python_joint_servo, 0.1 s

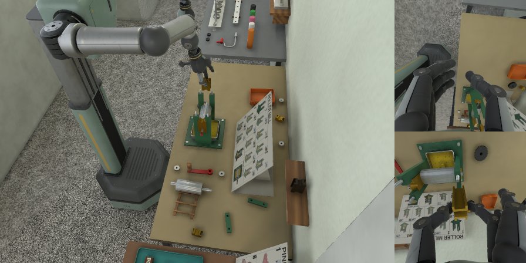R joints 97 7 -111 95 -68 -11 87, 541 14 304, 26 1 -96, 0 100 1, 19, tips 0 -19 144, 23 79 145, 0 17 145, -23 78 145. L joints 110 73 -122 125 -76 -2 -40, 391 367 323, 0 -1 -100, 100 0 0, 20, tips 0 20 145, 23 -18 147, 0 -18 147, -23 -18 147. Torso joints 920. Base. Camera 710 -1050 1277, -13 61 -78, 99 15 -5
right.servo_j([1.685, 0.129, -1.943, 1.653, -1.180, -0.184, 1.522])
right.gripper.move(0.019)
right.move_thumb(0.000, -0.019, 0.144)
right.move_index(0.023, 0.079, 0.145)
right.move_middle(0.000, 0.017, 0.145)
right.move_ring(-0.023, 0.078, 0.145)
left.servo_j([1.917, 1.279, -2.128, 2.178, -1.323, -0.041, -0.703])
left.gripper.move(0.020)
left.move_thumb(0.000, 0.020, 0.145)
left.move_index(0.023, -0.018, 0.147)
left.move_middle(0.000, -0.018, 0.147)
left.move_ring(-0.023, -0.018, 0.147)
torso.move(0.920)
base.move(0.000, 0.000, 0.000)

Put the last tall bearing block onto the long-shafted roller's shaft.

right.servo_j([1.652, 0.152, -1.955, 1.658, -1.137, -0.215, 1.494])
right.gripper.move(0.004)
right.move_thumb(0.000, 0.001, 0.135)
right.move_middle(0.000, -0.013, 0.131)
right.move_ring(-0.023, 0.077, 0.146)
left.move_ring(-0.023, -0.017, 0.147)
